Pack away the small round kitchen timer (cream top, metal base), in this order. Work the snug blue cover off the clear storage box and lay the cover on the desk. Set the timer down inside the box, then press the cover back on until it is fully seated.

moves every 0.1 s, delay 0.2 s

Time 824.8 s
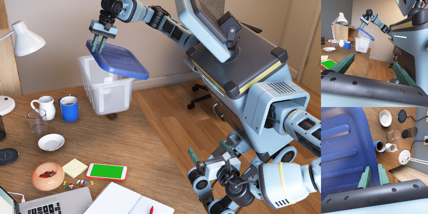C533 R437674628464592485415461464022e508655684 L549695487463500593593500537110e633654426

R488494528499502503500
R494497514
R498498504
hold
hold
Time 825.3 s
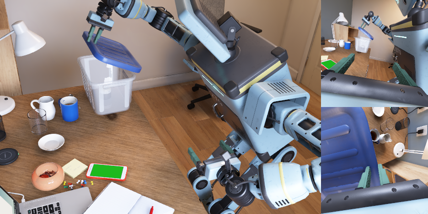C533 R431671640459590484417456467022e512657687 L549695487463500593593500537110e633654426

hold
hold
R501500499
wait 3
R500509499500500498500
R499518499
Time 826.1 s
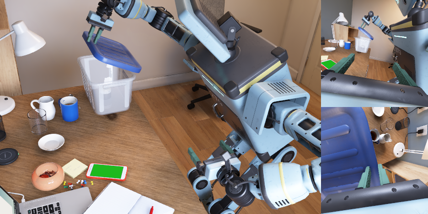C533 R431671640459590484417456467022e511657687 L549695487463500593593500537110e633654426

R496520499501500498500
R493515498501500498500
R491510496501500498500
R489507495501500497500
R489511495503500494500
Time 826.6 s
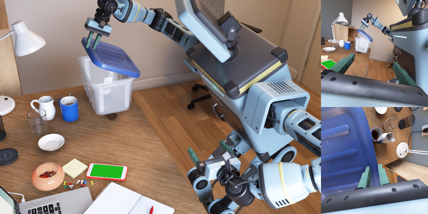C533 R429680639462591485415459466022e510658686 L549695487463500593593500537110e633654426

R489516495504500491500
R490519495504500490500
R491519496504500490500
R492519496504500490500
R492519496504501490500
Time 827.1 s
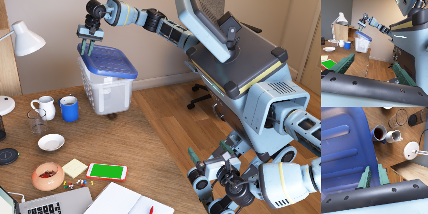C533 R423688637477597491410475464022e501656677 L549695488463500593593500537110e633654426

R493518497504501491500
R495515497503500493500
R496513498503500494500
R497511498502500495500
R497510499502500495500
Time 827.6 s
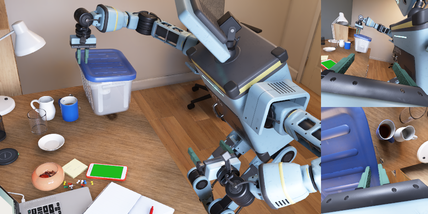C533 R420697635493600497407493463022e494656668 L549695487463500593593500537110e633654426

R497509499501500496500
R498505499501500498500
hold
hold
R499501500500500501518
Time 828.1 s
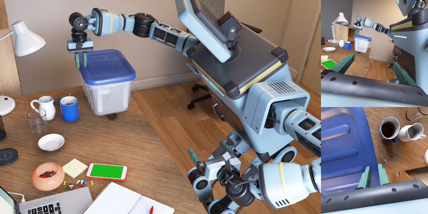C533 R419701635499600499407499463022e491657664 L549695487463500593593500537110e633654426

hold
R500501500
hold
R502499501
R506490503
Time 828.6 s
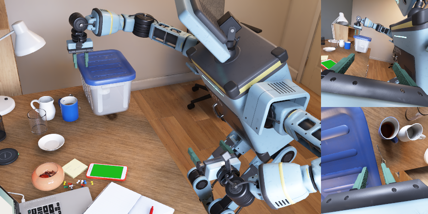C533 R419701635498600499407498463039e491657664 L549695487463500593593500537110e633654426

R513482505
R528486511
R542497518500500499500
R546504520
R541507517501500498500
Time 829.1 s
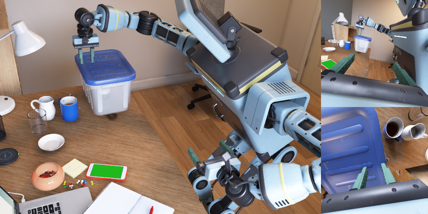C533 R431696639499600500407499463040e499657675 L549695487464500593593500536110e633654426

R525513510
R510519504500500499500e508504508
R502520501
R500516500
R500517500
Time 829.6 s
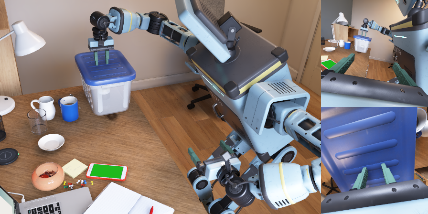C533 R442702644500600500407500463040e507661684 L549695487464500593593500536110e633654426

R500517500
R500518501
hold
hold
hold
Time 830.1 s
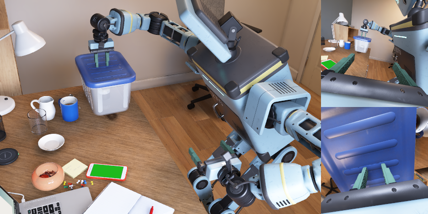C533 R442704644500600500407500463039e507661684 L549695487463500593593500537110e633654426

R500503500
R501487500500500500540
R505466498499500501540
R512451495
R519450491500500500500
R522455490e501485498
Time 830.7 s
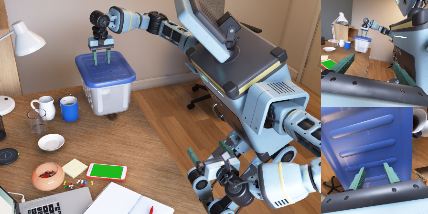C533 R444695644500600500407500463066e507659684 L549695488464500593593500536110e633654426

R520464491e501486498
R516473493
R509486497
hold
hold
